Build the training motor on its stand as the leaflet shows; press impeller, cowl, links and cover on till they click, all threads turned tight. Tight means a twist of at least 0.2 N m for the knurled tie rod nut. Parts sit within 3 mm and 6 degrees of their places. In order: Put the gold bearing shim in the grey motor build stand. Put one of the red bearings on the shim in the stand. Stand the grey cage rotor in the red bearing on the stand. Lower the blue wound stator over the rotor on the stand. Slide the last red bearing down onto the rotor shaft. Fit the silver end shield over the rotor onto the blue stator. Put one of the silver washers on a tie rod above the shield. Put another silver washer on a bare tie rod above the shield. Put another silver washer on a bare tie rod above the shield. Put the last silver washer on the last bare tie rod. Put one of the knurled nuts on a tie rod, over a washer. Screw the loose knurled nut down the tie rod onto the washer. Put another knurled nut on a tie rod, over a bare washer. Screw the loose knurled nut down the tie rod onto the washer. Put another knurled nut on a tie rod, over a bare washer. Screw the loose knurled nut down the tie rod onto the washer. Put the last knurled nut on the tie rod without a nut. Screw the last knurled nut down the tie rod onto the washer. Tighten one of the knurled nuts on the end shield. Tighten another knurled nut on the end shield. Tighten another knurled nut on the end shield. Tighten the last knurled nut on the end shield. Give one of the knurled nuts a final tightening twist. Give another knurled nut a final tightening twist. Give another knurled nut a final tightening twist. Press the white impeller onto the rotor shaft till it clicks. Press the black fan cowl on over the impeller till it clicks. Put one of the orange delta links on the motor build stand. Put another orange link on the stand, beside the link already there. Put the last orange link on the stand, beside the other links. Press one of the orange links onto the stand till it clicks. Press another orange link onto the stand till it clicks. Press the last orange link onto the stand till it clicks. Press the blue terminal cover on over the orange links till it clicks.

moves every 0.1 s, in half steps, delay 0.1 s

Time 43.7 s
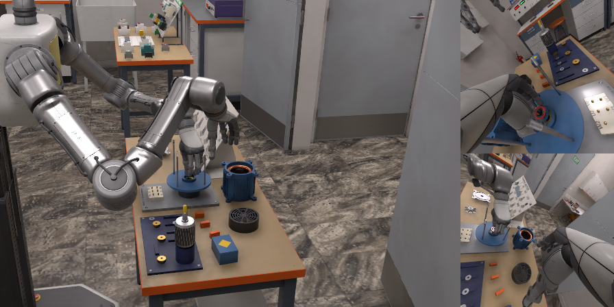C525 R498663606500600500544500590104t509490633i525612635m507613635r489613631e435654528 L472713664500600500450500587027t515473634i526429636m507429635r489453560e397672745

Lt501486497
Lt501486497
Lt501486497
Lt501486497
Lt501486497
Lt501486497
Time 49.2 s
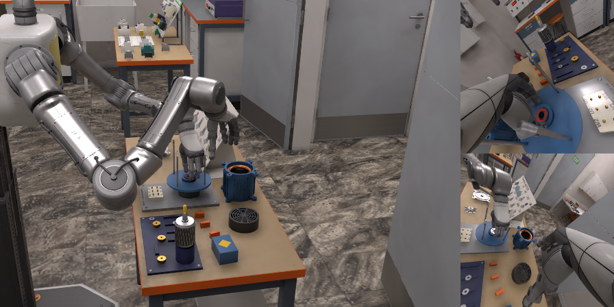C525 R498663606500600500544500590104t509490633i525612635m507613635r489609632e435654528 L472715664498600503450497587042t514478634i525420635m507421635r489457571e397672744

Rr500440447
Rr506468450
Rr502493472
Rr500498491
Rr500500494
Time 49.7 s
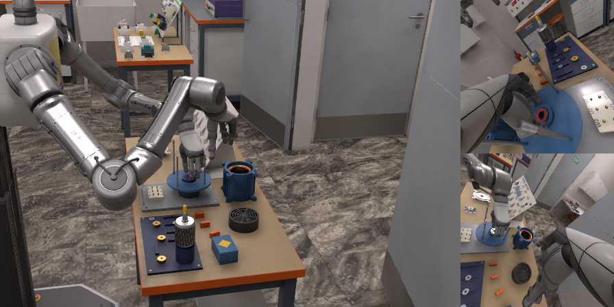C525 R498663606500600500544500590104t509490633i526612635m507613635r490543576e435654528 L472715664498600503450497587042t514478635i525420635m507421635r489457571e397672744

R493500494t501505501i500497501m500497500 L498490502
R482508478500498500500t501508501i500493501m500494500 L495468503
R469518456500494500500t502510500i500490500m500491500 L492446508498498500500
R455526435500492500500t502510500i500490499m500490500 L486434519498496500500
R450530421500492500500t501509500i500491499m500489500 L478432536500494500500
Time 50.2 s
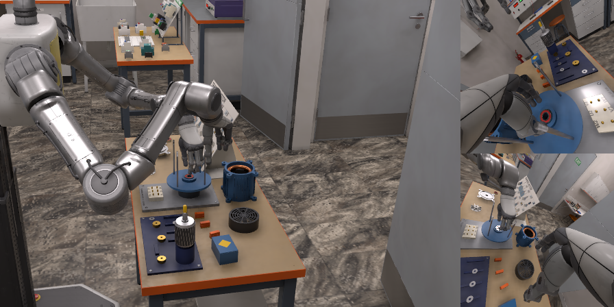C525 R494666599500600500541500591087t510500634i526602636m506605635r490543572e430655524 L471708665499600502449498586042t514478635i525420635m507421635r489457571e398670746

R446532419500492500500t501504500i500497500m500495500 L467438556500492500500
R446534421500490500500t500503500i500497500m500495500e421504450 L460444573500488500500
R447534423500490500500t500506500i500496500m500498500r500501499e422502456 L453446584498486502500
R453532426498492502500t500499500i500499500m500499500r500501500e428498464 L456446589498486502500
R460534438498494502500t500499500i500499500m500499500 L466444591500486500500
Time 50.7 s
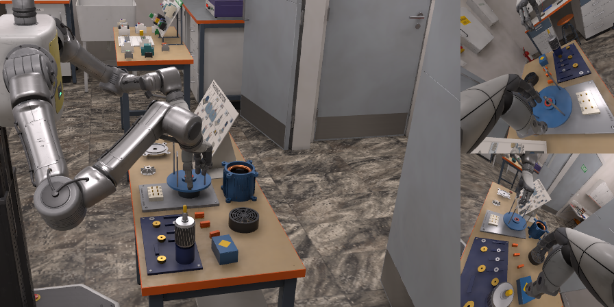C525 R480675577501600501533499594070t512509634i526594635m506595635r490544571e408656509 L462691683499600501441499580042t514478635i525420635m507421635r489457571e389664761

R471538455498494502500i500501500 L480442592500486500500
R483542476 L498442594500486502500
R493536492 L514440593500484502500
R498518500 L529442590500484500500
R498502502500500500500 L539444586498486500500e498456526
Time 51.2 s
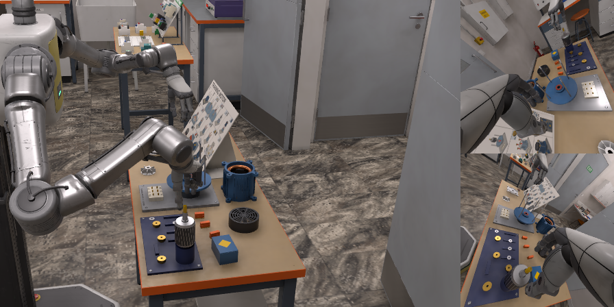C525 R475685568500600500530500595072t511507634i526595635m506595635r490544571e396657505 L460676707499600500430499572042t514478635i525420635m507421635r489457571e378651776

L541446583498488500500e504460519
L537450574500488498500
L528460557500490498500
L516476538500494500500
L508486520
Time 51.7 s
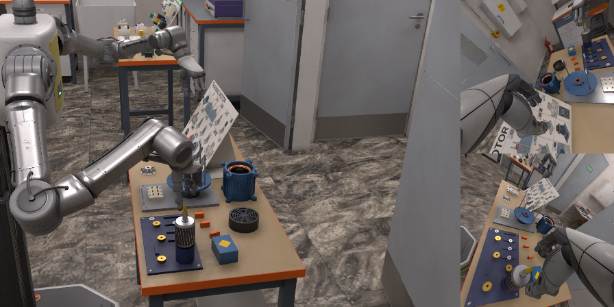C525 R475685569500600500530500595072t511507634i526595635m506595635r490544571e396658505 L470664726500600499423501564042t514478635i525420635m507421635r489457571e378640782

hold
hold
hold
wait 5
R498500498 L498500498
hold
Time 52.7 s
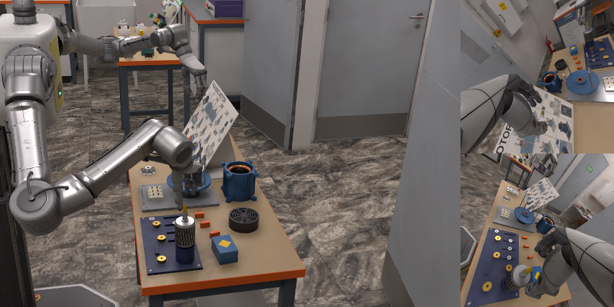C525 R475685569500600500530500595072t511507634i526595635m506595635r490544571e396658505 L471663727500600499423501563042t514478635i525420635m507421635r489457571e378639782

hold
hold
R498518500
R498542500
R498554500
R498556500
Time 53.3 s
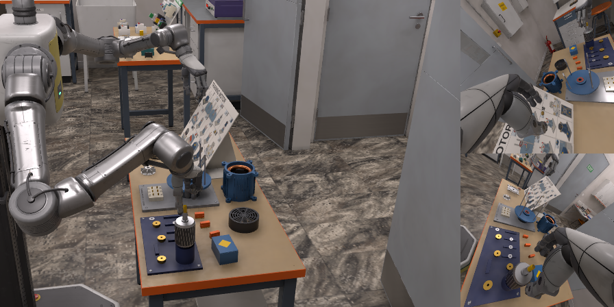C525 R475690568500600500530500595072t511507634i526595635m506595635r490544571e394659506 L471663727500600499423501564042t514478635i525420635m507421635r489457571e378639782

R498554502
R498552500
R498546500
R498538502e495522515
R498522500
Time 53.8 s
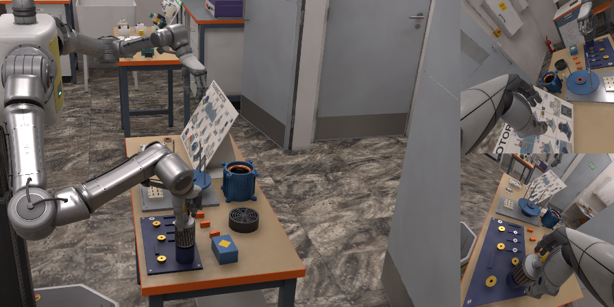C525 R475704568500600500530500595072t511507634i526595635m506595635r490544571e391665509 L471663727500600499423501563042t514478635i525420635m507421635r489457571e378639782

hold
hold
R498498502t500501500i500498500m500498500
Rt501504500i500494500m500495500
hold
Rt501504500i500495500m500495500
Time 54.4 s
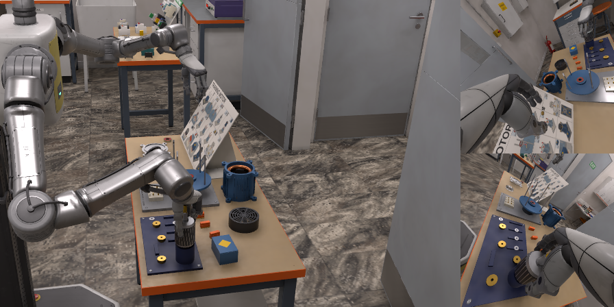C525 R475707568500600500530500595066t512509634i526591635m506591635r490544571e390667510 L471663727500600499423501563042t514478635i525420635m507421635r489457571e378639782

Rt501504500i500495500m500495500
Rt501504500i500495500m500495500
Rt501504500i500495500m500495500
Rt501504500i500501500m500495500
Rt500501500i500499500m500499500
Rt501518498i499491499m500492498r500500498
Rt503536492i498482497m500483495r500500497
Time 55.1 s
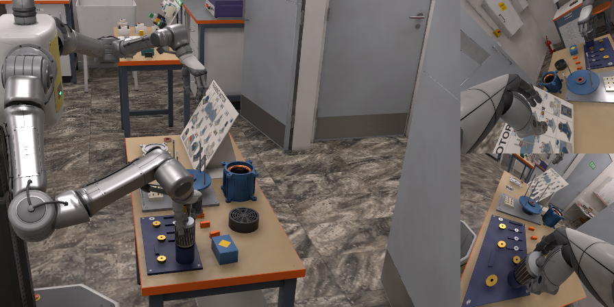C525 R475707568500600500530500595055t513515634i526586635m506585636r490544571e391667510 L471663727500600499423501563042t514478635i525420635m507421635r489457571e378639782

Rt505547484i498476495m500476492r500500497
Rt505546484r500500497
Rt505547483i497473494m499474491r500500497
Rt505547483m499474491r500500497
Rt505547483r500500497
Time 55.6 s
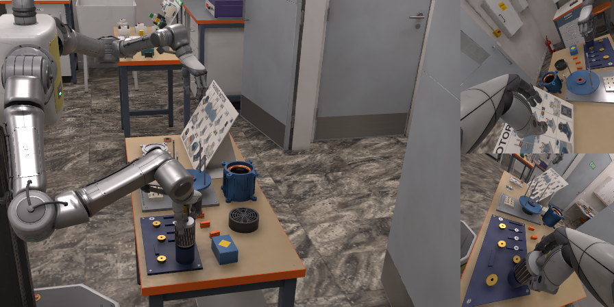C525 R475707568500600500530500595050t513518634i526584635m506584635r490544566e390667510 L471663727500600499423500564042t514478635i525420635m507421635r489457571e378639782

Rt505547483r500501497
R496494499t505547483r500501497
R496474499t505547483r500501497
R498448500t505547483
R500422502t505548483r499501498
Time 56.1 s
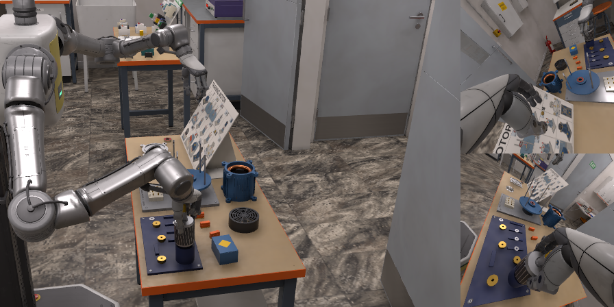C525 R475705568499600500530500595050t513517634i526584636m506583635r490545561e390666510 L472663727500600499423500563042t514478635i525420635m507421635r489457571e378639782

R499404504t505548482
R506414511t505548482
R516434522t505548482r500501500
R532462542500496500500t505548482e558504525
R544480561t505548482e571516542
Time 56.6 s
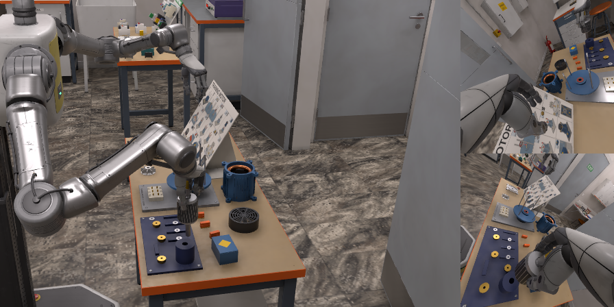C525 R478688571500600500530500595050t513517634i526584636m506583635r489547560e397659506 L471663727500600499423500563042t514478635i525420635m507421635r489457571e378639782

R546488582500494500500t505548482e579516550
R540486597500494498500t504548482e580514556
R524484606500494498500t504548482
R507480610500492498500t504548482
R488478610500492498500t504548482
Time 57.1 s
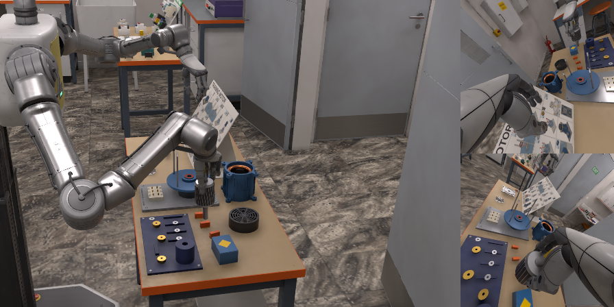C525 R488687595499600499524501597050t513517634i526584636m506583635r489547560e416663520 L472663727500600499423500564042t514478635i525420635m507421635r489457571e378639782

R477478607502494498500t504548482
R469478606502494498500t504548482
R469478606502494498500t504548482e536524569
R468478608502494498500t504548482
R469480606500494500500t504548482
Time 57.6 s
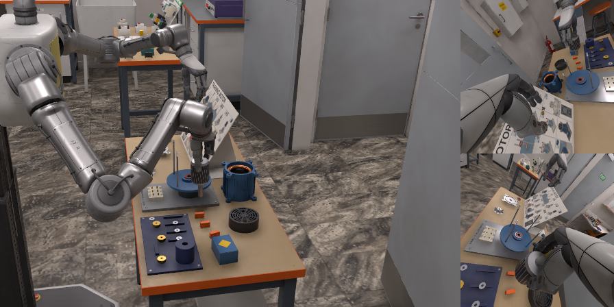C525 R482685624500600500519500598050t513517634i526584636m506583635r489547560e428668536 L471663727500600499423500563042t514478635i525420635m507421635r489457571e378639782

R469478604500494500500t504548482
R467478603502494500500t504548482
R468478601502494498500t504548483e529510584
R470480598502494498500t504548483
R474488582502494500500t504548482
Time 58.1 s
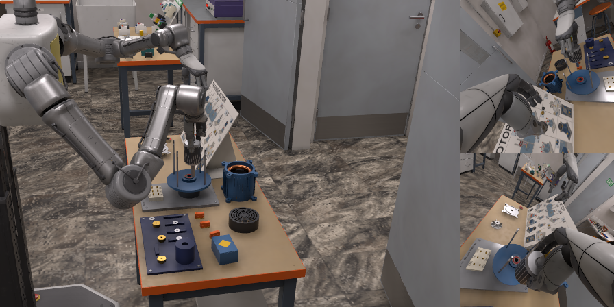C525 R475682652500600500513500599050t513517634i526584636m506583635r489547560e437671557 L471663727500600499423500563042t514478635i525420635m507421635r489457571e378639782

R480496563t504548482
R488514536t504548482
R493524513500498498500t504548483
R494516499t504548483
R497498497t504548482
